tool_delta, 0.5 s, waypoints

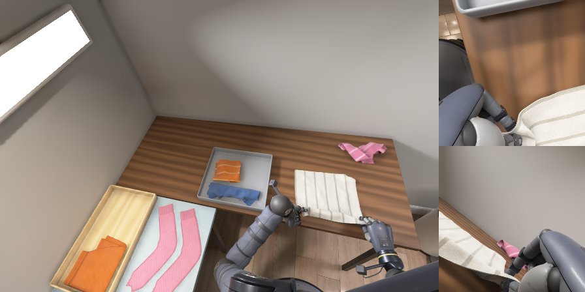R 446 933 292, 2 71 71, 2 -71 70, 0, tips 16 40 124, 16 54 125, 7 45 63, -10 43 56, -22 42 51. L 232 933 346, 86 47 21, 45 -88 11, 0, tips 13 -40 125, 17 -52 126, 6 -45 63, -10 -43 56, -22 -42 51. Base. Camera 972, -11 78 61, 99 14 0

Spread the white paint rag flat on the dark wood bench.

R509463482500500500500t503528487i506473485m500500500r500500500l500500500 L471481489502502499500t506468484i507532482m500501501r500501500l500500500 B500500500
